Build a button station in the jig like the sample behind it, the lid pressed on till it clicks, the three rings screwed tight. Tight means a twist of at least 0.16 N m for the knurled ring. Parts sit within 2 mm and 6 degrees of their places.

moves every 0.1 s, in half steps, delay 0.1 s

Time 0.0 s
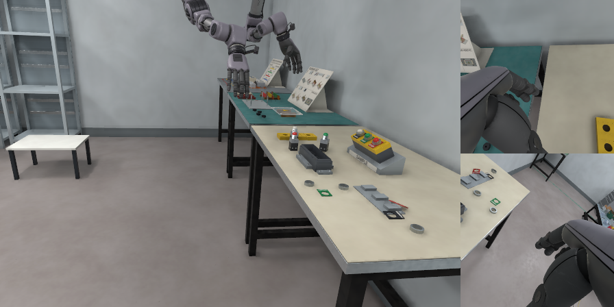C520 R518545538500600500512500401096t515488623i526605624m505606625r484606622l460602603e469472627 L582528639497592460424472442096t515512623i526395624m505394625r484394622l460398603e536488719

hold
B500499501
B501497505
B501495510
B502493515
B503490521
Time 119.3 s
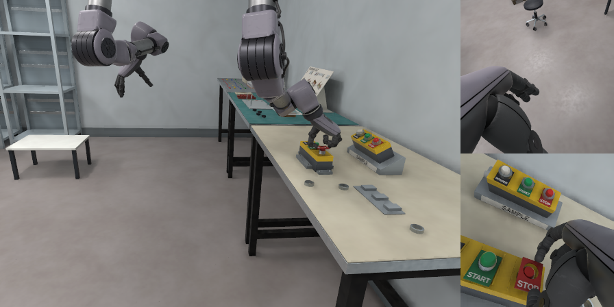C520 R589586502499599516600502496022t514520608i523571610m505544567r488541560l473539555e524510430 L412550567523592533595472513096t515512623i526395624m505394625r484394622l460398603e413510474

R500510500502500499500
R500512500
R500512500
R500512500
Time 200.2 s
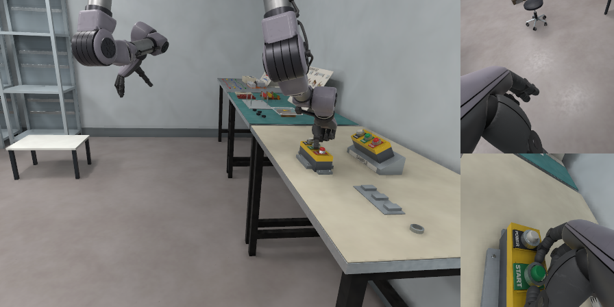C520 R589590518500600500540500592018t516523608i523570610m505543574r489540566l473538559e538510435 L412550567523592533595472513096t515512623i526395624m505394625r484394622l460398603e413510474

R503500501500506500500t500509500i500495500
R500500500501516502500t500507500
R500500500500528500500t500500499i500497498
R499502498500544500500t501502498i500494497m500500497r500501498l500500498
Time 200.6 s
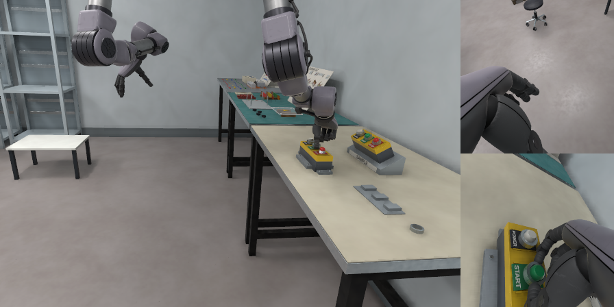C520 R590590518499600500545500589013t515527609i523567610m505543574r489540566l473538559e537511435 L412550567523592533595472513096t515512623i526395624m505394625r484394622l460398603e413510474

R499502498500560500500t501505497i499491496r500500497
R499502498500572500500t502507497m500500497l500500497
R497500499499580498500t502509497i499492497m500500497r500500497
R496500498499586498500m500500497r500500497l500500498
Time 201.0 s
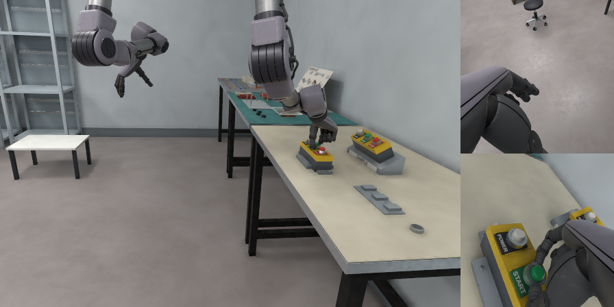C520 R590590518499600501577501563013t515526608i523565609m505543571r489540563l473538557e529513439 L412550567523592533595472513096t515512623i526395624m505394625r484394622l460398603e413510474

R496500498499588498500m500500497l500500498
R497500499499586498500i499492497m500500497r500500497l500500498
R497500502499588498500
R497500502500586500500m500500497r500501497l500501498
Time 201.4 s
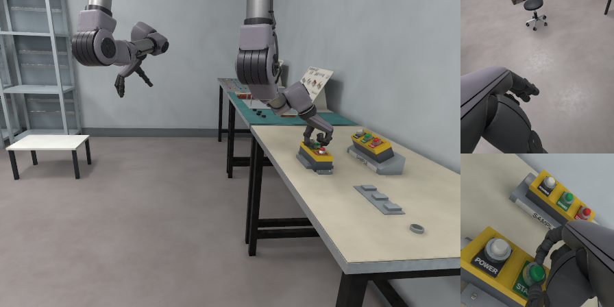C520 R589590517500600501600500504013t514526608i523565609m505543567r489540560l473538554e523516450 L412550567523592533595472513096t515512623i526395624m505394625r484394622l460398603e413510474

R497500502498586501500
R497500502498586501500
R497500502498588501500m500501498r500501499l500501498
R497500502498588501500
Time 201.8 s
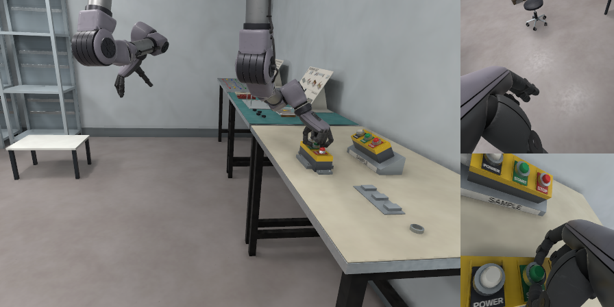C520 R588590518500600502584501445013t514526608i522565609m505543564r488541557l473539553e524517466 L412550567523592533595472513096t515512623i526395624m505394625r484394622l460398603e413510474

R498500504497576502500
R499500503497544502500m500501499r500501499l500501499
R501500502498516501500
R500500500
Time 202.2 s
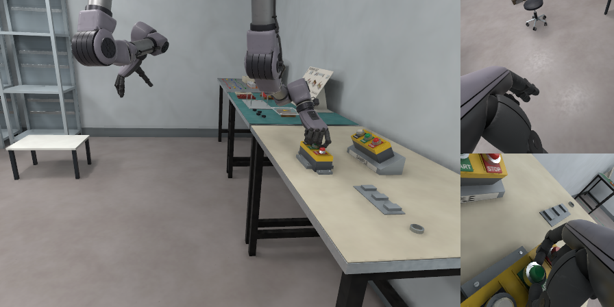C520 R588590518501600500545500411013t514526608i523565610m505545562r488542556l472540551e530515479 L412550567523592533595472513096t515512623i526395624m505394625r484394622l460398603e413510474

Rt503506498i499493497
R500500500498498501500t502504499i499496498
R500500500498490501500t500501500i500499500
R502502499500472500500t499500500i500501500
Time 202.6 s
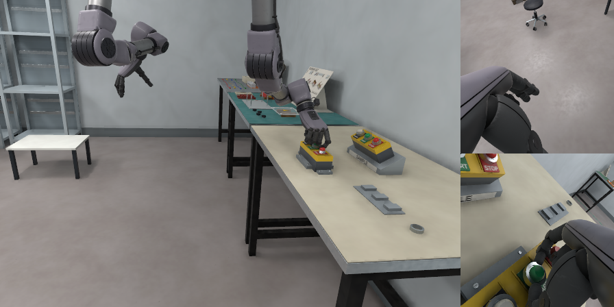C520 R588590518501600500546499411014t514526608i523565610m505545562r488543556l472540550e530515478 L412550567523592533595472513096t515512623i526395624m505394625r484394622l460398603e413510474

R503502498501434502500t500499500
R502502496501398502500t500499500
R502502496500384500500t500498500i500501500
R503500498502380499500t500497500i501503500
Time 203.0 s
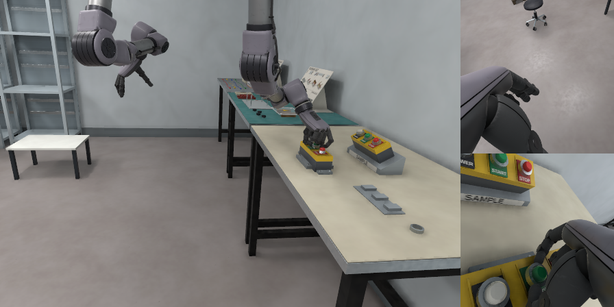C520 R588591518499600500586501449016t514525608i523567610m505545562r488543556l472540550e523517463 L412550567523592533595472513096t515512623i526395624m505394625r484394622l460398603e413510474

R507500500502380499500t500497500
R506500498502380499500t500499500i500503500m500499502r500499502l500499502
R503498501503386501500t501500500i500501500m500498507r500499505l501498505
R504498502503390501500t501501500m500498507r500499505l501498506
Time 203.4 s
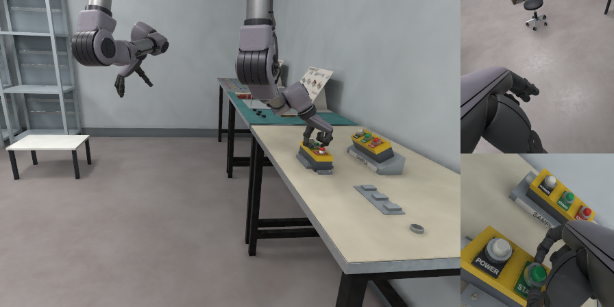C520 R589591518500600499598501522020t514522608i523569610m505545562r488542556l472540551e524515448 L412550567523592533595472513096t515512623i526395624m505394625r484394622l460398603e413510474

R504498502503400501500m500499507r500499505l500498505
R502498503503408501500m500501505r500499505l500500504
R500498504503422501500r500499504
R502498503503460501500m500501502
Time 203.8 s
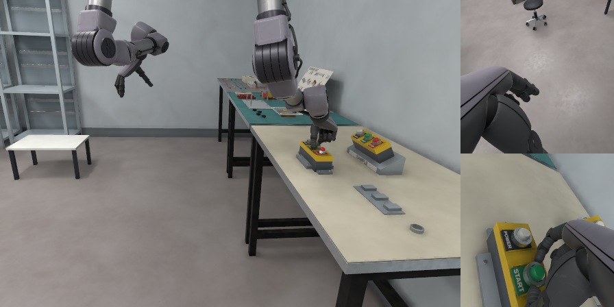C520 R590591518500600499556501583019t515523608i523570610m505543571r489541563l473537557e534512436 L412550567523592533595472513096t515512623i526395624m505394625r484394622l460398603e413510474

Rr500500502l500500501
R497500499501498502500m500500501
Rr500500501
hold
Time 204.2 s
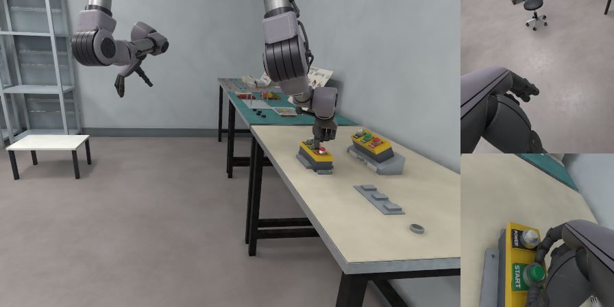C520 R590590519500600500540500592019t515523608i523570610m505544573r489540566l473538559e539510435 L412550567523592533595472513096t515512623i526395624m505394625r484394622l460398603e413510474

Rt501502500i500497500m500500501
R500500500500502500500t500506500i499493500
R500500500500508500500t500509500i499495500
R498500501500518500500t500506500
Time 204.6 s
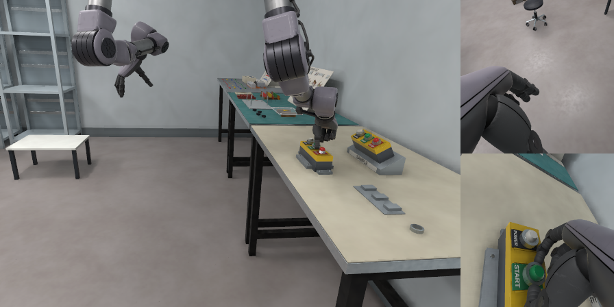C520 R590590519500600500541500591014t515526609i523566610m505544574r489540566l473538559e539510435 L412550567523592533595472513096t515512623i526395624m505394625r484394622l460398603e413510474

R497502499500530500500t501500499i500497498m500500499
R499502498500546500500t502502497i500493496m500500497r500500497l500500498
R499502498500562500500t502505497i499491496
R496500498500574500500i499493497m500500497r500500497l500500497
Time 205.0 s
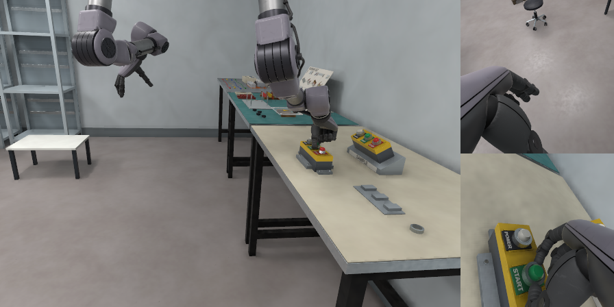C520 R590590518499600500564500577013t515526608i523565609m505544573r489540564l473538558e534512436 L412550567523592533595472513096t515512623i526395624m505394625r484394622l460398603e413510474

R494500499500582500500t502509498i499492497m500500497r500500497
R496500500500588500500m500500497l500500498
R496500500499588498500m500500497r500500497l500500498
R496500500499586498500m500500497r500500497l500500498
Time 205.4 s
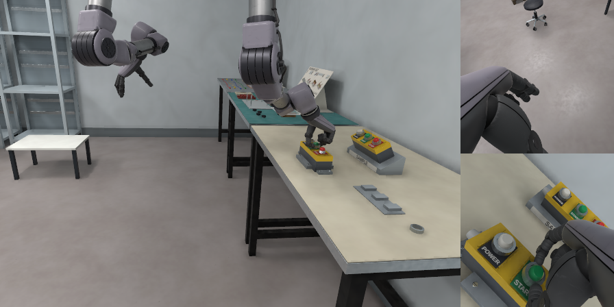C520 R589590517499600501598500518013t514526608i522564609m505544568r489540561l473538555e523515447 L412550567523592533595472513096t515512623i526395624m505394625r484394622l460398603e413510474

R496500500499586498500
R497500502498586501500m500500497r500501497l500501498
R497500502498586501500
R497500502498586501500m500500497l500501498
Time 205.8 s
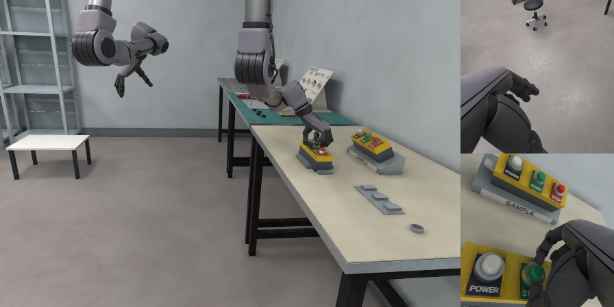C520 R588590517500600501590501456013t514526608i522564609m505544565r488541557l473539553e523517462 L412550567523592533595472513096t515512623i526395624m505394625r484394622l460398603e413510474

R498500504497586499500t503509497m500501498r500501499
R498500504497586499500
R498500504498574501500m500501499r500501499l500501499
R499500503498542501500
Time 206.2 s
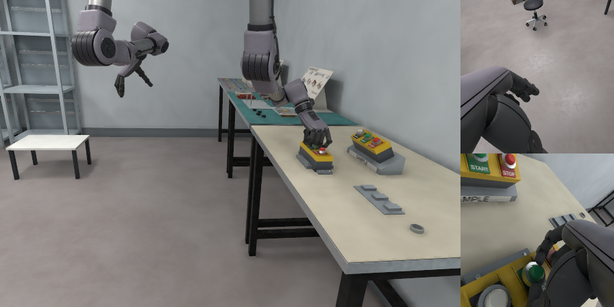C520 R587590518501600501549500413013t514526608i522564609m505545563r488542556l472539552e529515477 L412550567523592533595472513096t515512623i526395624m505394625r484394622l460398603e413510474

hold
hold
Rt503506498i499494498
R501500502500498500500t502504499i500496499
R503500501500490500500t500501500i500499500
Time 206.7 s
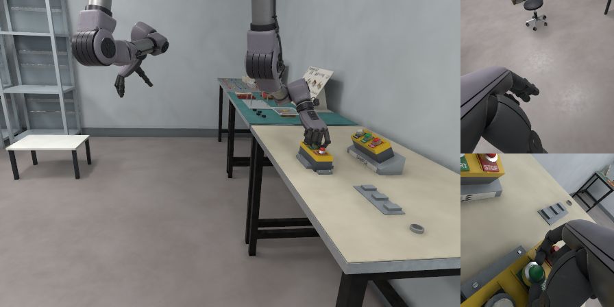C520 R587590518501600500545500411013t514526608i522565610m505545563r488543556l472540551e530515478 L412550567523592533595472513096t515512623i526395624m505394625r484394622l460398603e413510474

R503500501501470502500t500499500i500501500
R504500500501430502500
R503502498500396500500t500499500
R502502496499382498500t500499500i500501500
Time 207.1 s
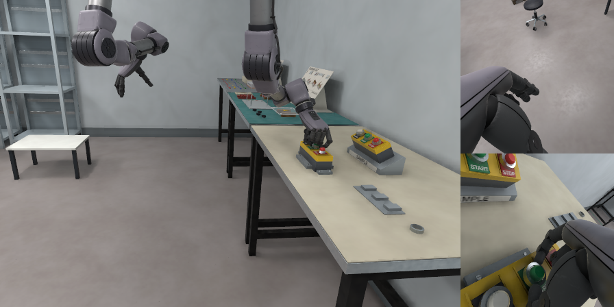C520 R588590518500600501574501433015t514525609i523566610m505545563r488543556l472540551e525517468 L412550567523592533595472513096t515512623i526395624m505394625r484394622l460398603e413510474

R503500498502382499500t500496500i500503499
R506500498502380499500i500503499
R504500500502382499500t500498500i500503500m500499502r500499502l500499501
R503500501503386501500t501501500m500499505r500499505l500499504
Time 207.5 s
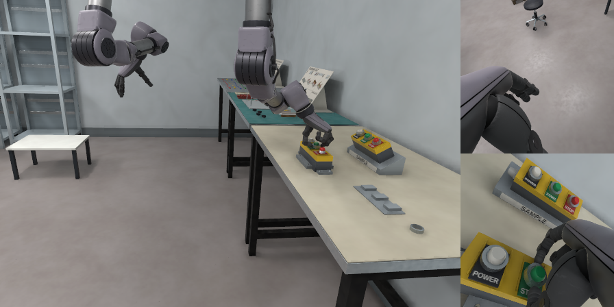C520 R589591518500600500600500503020t514522609i523569609m505545563r488543556l472540551e523516452 L412550567523592533595472513096t515512623i526395624m505394625r484394622l460398603e413510474

R504498502503390501500m500500506r500499505l500499504
R504498502503400501500m500500506r500499506l500499505
R502500503503408501500m500500506r500499505l500499504
R502498503503428501500m500499505r500499504l500499504
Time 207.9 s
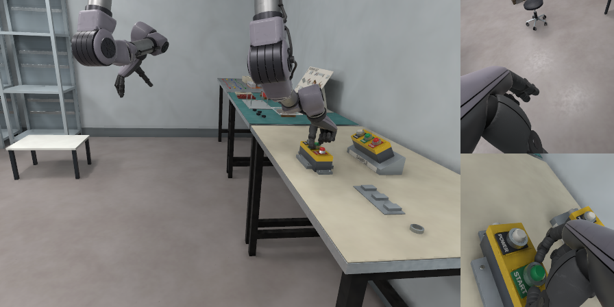C520 R589591518500600499567501574020t515523609i523570610m505545569r488541561l473539555e531512438 L412550567523592533595472513096t515512623i526395624m505394625r484394622l460398603e413510474

R501498502501466502500r500499503
Rt501500500
Rm500500501r500500501
hold
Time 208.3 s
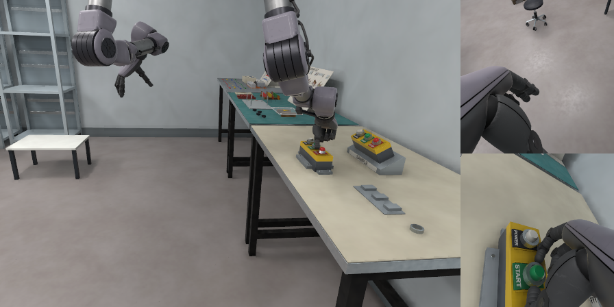C520 R589590519500600500540500592019t515523609i523570610m505543574r489540566l473538559e539510435 L412550567523592533595472513096t515512623i526395624m505394625r484394622l460398603e413510474

Rt500503500i500496500
R500500500500502500500t500506500i499493500
R500500500500510500500t500510500i500495500
R498500501500520500500t500501500i500499500
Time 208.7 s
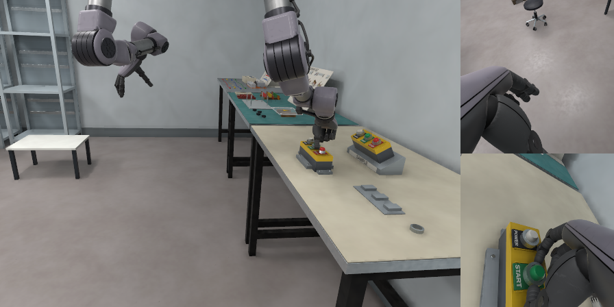C520 R590590519500600500542500591014t515526609i523566610m505544574r489540566l473538559e538511435 L412550567523592533595472513096t515512623i526395624m505394625r484394622l460398603e413510474

R497500499500532500500t501500499i500497498m500500499r500500499
R499500498500548500500t501503497i499493496m500500497r500500497l500500498
R499502498500564500500t501507497i499491496
R496502498500576500500i499493497m500500497r500500497l500500497
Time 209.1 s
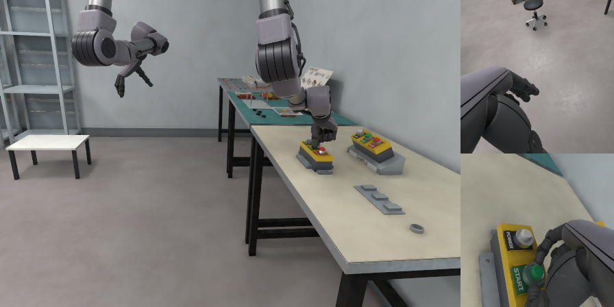C520 R590590518499600500561500579014t515525609i523566609m505544573r489540565l473538559e533512436 L412550567523592533595472513096t515512623i526395624m505394625r484394622l460398603e413510474

R496500498499584498500t502509497i499492497m500500497r500500497
R497500499499586498500m500500497l500500498
R497500499499586498500m500500497r500500497l500500498
R496500500499586498500m500500497r500501497l500500498
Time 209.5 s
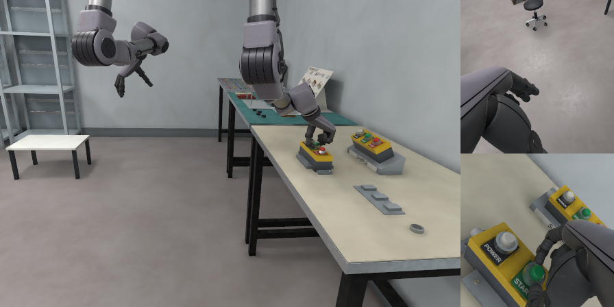C520 R589590518499600501595501531013t514526608i523565609m505544569r489540561l473538556e525515445 L412550567523592533595472513096t515512623i526395624m505394625r484394622l460398603e413510474

R496500500499586498500
R496500500497588499500m500500497r500501497l500501498
R497500502498588501500
R497500502498586501500
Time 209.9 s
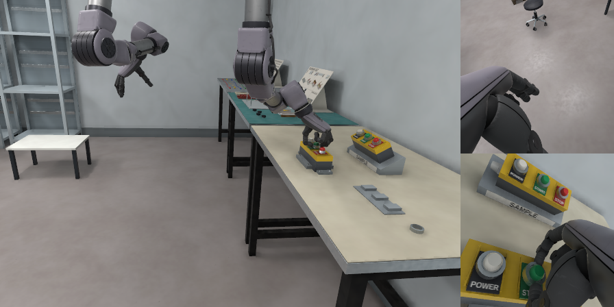C520 R588590518500600501592500461012t514527608i523565609m505544565r488541557l473538553e523517463 L412550567523592533595472513096t515512623i526395624m505394625r484394622l460398603e413510474

R497500502498586501500m500501498r500501499l500501498
R497500502498588501500
R498498504498568501500
R499498503497534502500
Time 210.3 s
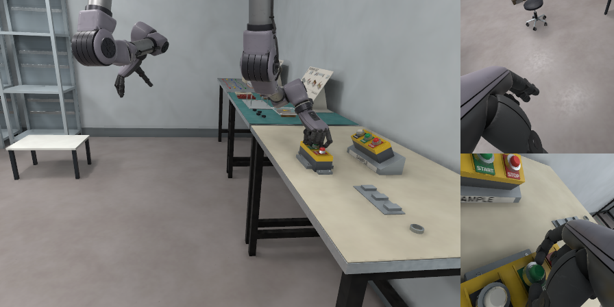C520 R588590518501600501558500418013t514527608i523565609m505545563r488542556l472539551e528516475 L412550567523592533595472513096t515512623i526395624m505394625r484394622l460398603e413510474

hold
Rt503506498i499493497r500501500l500501500
Rt503503499i500495498
Ri500496499
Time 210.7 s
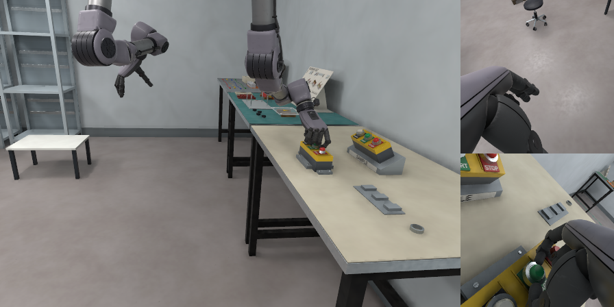C520 R587590518500600500545500411013t515527608i523565609m505545563r488543556l472540551e531515479 L412550567523592533595472513096t515512623i526395624m505394625r484394622l460398603e413510474

Rm500500501r500499501l500500501
Rm500500502
Rr500499502l500499501
hold
hold
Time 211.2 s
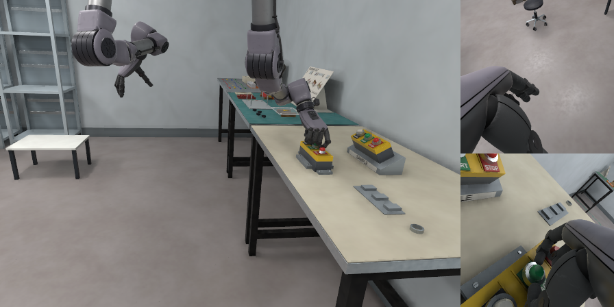C520 R587590518500600500545500411014t515526608i523565610m505545565r488542557l472540552e531515479 L412550567523592533595472513096t515512623i526395624m505394625r484394622l460398603e413510474

R501500502502492499500t501502499i500498499
R503500501502478499500t500501500i500499500r500500499
R502500499500442500500t500499500i500501500
R503500498500404500500t500499500
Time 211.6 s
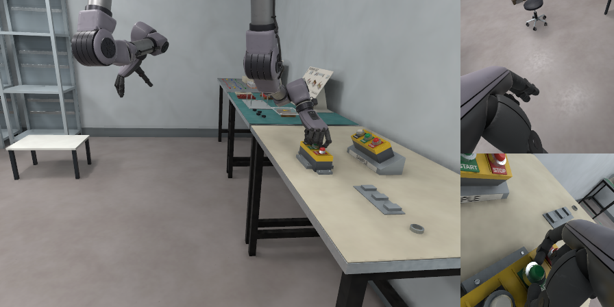C520 R588590518501600500555500417015t515526608i523566610m505545565r488542558l472539552e529515477 L412550567523592533595472513096t515512623i526395624m505394625r484394622l460398603e413510474

R503500498500384500500t500499500i500501500
R505500497500384500500t500498500i500501500
R506500498502382499500t500496500i500503500
R504500500503380501500
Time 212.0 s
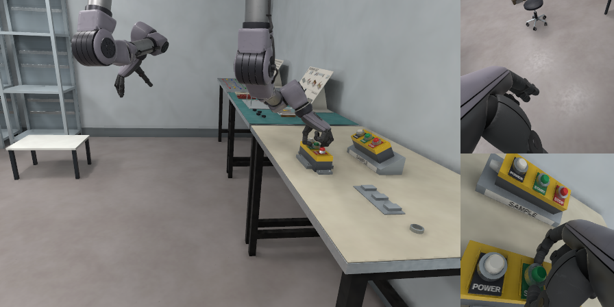C520 R589590518500600499599500485018t515523608i523568610m505545565r488542557l472539552e522517459 L412550567523592533595472513096t515512623i526395624m505394625r484394622l460398603e413510474

R502500499503384501500t500498500
R504498502503390501500t500501500m500499504r500499504l500499503
R504500502503396501500t500502500m500500506r500499505l500499505
R504500502503406501500m500500506r500498506l500499505
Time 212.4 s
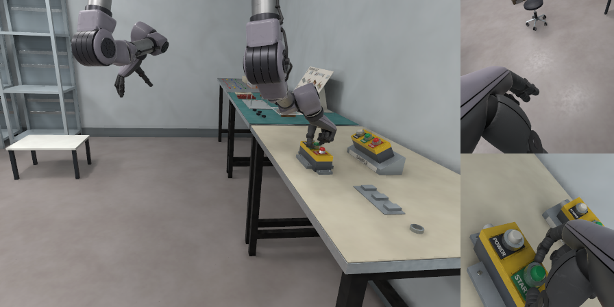C520 R589590518500600499577501564020t515521608i523570610m505544567r488541559l473539554e528514441 L412550567523592533595472513096t515512623i526395624m505394625r484394622l460398603e413510474

R502498503503420501500m500500505r500499505l500499504
R500496504503452501500
Rm500499502r500500502l500500502
R497502499r500500501l500500501
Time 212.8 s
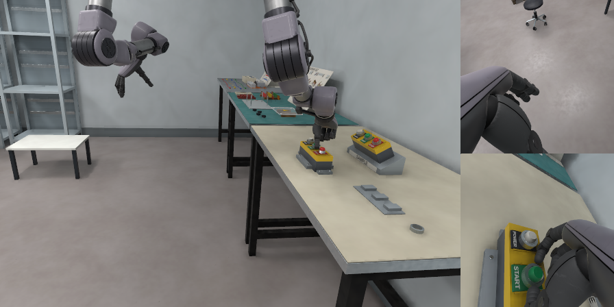C520 R590590519501600500540499592019t515523608i523570610m505544573r489540565l473538559e538510435 L413550567523592533595472513096t515512623i526395624m505394625r484394622l460398603e413510474

Rm500500501r500500501
hold
hold
hold
R499502498
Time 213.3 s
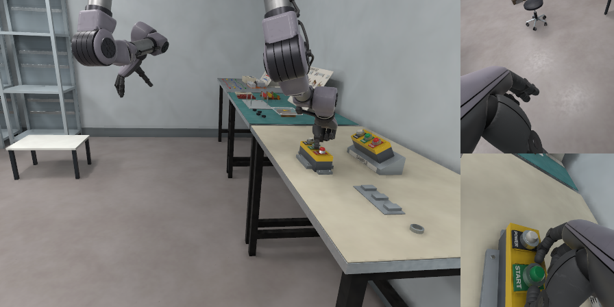C520 R590590519500600500540500592019t515523608i523570610m505544574r489540566l473538559e539510435 L412550567523592533595472513096t515512623i526395624m505394625r484394622l460398603e413510474

hold
hold
hold
Rt500502500i500497499
R500500500498504501500t500506500i499494499
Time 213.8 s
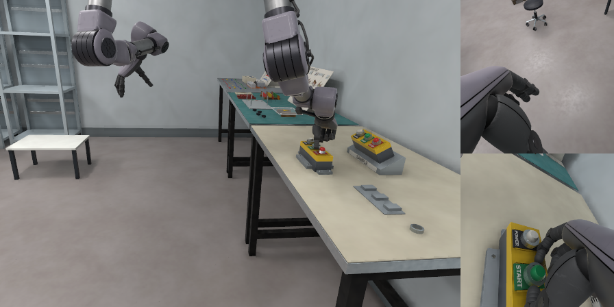C520 R589590519500600500540500592019t515523608i523570610m505544574r489540566l473538559e538510435 L412550567523592533595472513096t515512623i526395624m505394625r484394622l460398603e413510474

R500498500498514501500t500509500
R500498500500526500500t500507500i500499500
R499500498500542500500t501505497i499493496m500500499r500500499l500500499
R499502498500554500500t502512494i499485492m500500497r500500497l500500497
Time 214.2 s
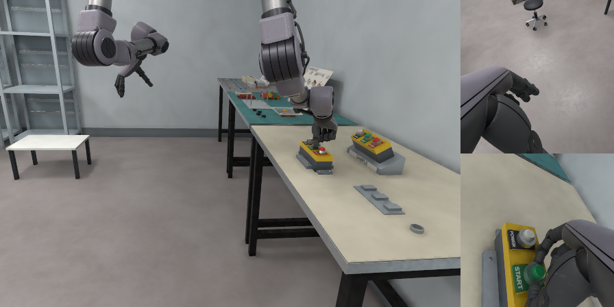C520 R589590518499600500553501585013t515528609i523567610m505544574r489540566l473538559e536511435 L412550567523592533595472513096t515512623i526395624m505394625r484394622l460398603e413510474

R500500500499564498500t503517491i498479488
R499500498499570498500i499482490m500500497r500500497
R499500498499574498500t504520491i498480489m500500497r500500497l500500498
R499500498499576498500m500500497l500500498
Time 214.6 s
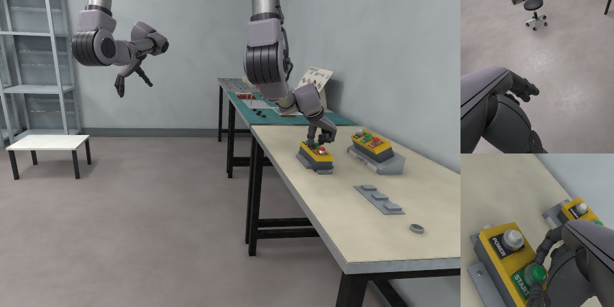C520 R589590518499600500586501551012t514527608i523565609m505544571r489540562l473538556e528513440 L412550567523592533595472513096t515512623i526395624m505394625r484394622l460398603e413510474

R499500498499574498500t505520491m500500497r500500497l500500498
R496500498500574500500m500500497r500501497l500501498
R496500498500572500500
R497500499500574500500m500500497r500501498l500501498
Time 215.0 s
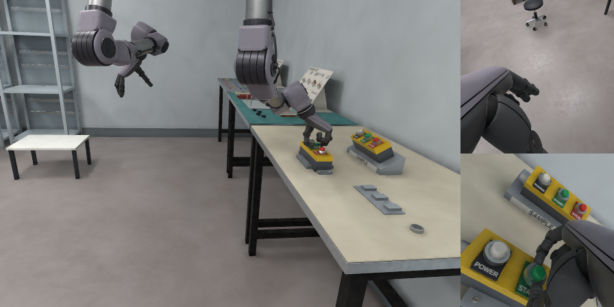C520 R588590518500600501600501491012t514528608i523565609m505544566r488541558l473538554e522516454 L412550567523592533595472513096t515512623i526395624m505394625r484394622l460398603e413510474

R497500499498572501500
R498500501498574501500m500500497r500501498l500501498
R498500501498574501500
R497500502498572501500
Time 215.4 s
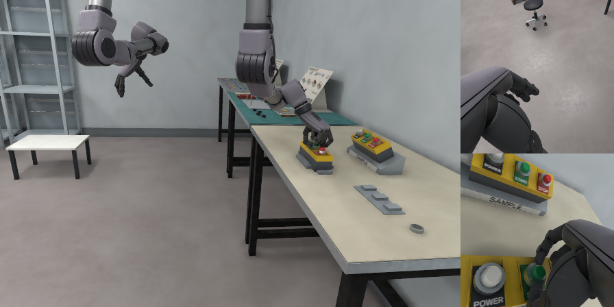C520 R588590518500600501580501440012t514528608i523565609m505544563r488542556l472539551e525517467 L412550567523592533595472513096t515512623i526395624m505394625r484394622l460398603e413510474

R497500502498558501500
R498500501498546501500
R498500501500538500500
R498500501500534500500
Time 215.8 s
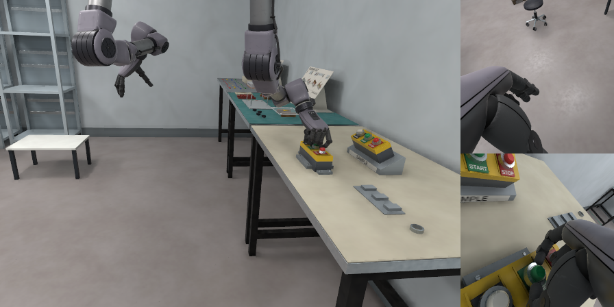C520 R588590518500600501553500415012t514528608i523565609m505544563r488542556l472540551e529515476 L412550567523592533595472513096t515512623i526395624m505394625r484394622l460398603e413510474

R500500500498522501500
hold
hold
R500500500500492500500t505516493i499484492m500501500r500501500
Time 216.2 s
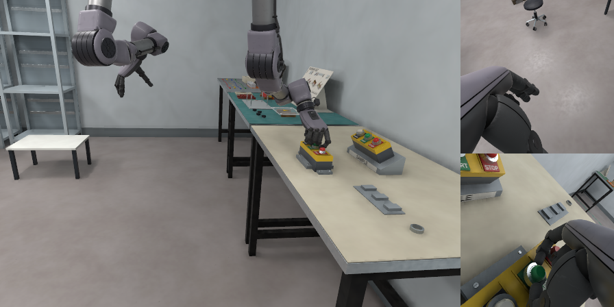C520 R587590518500600500545500411012t514528608i523565610m505544563r488542556l472540551e531515479 L412550567523592533595472513096t515512623i526395624m505394625r484394622l460398603e413510474

R500500500500478500500t502506498i500494498
R501500497501440502500t500499500i500501500m500499500r500499500
R505500497503404501500m500499500r500499500
R504502495502384499500t499499500
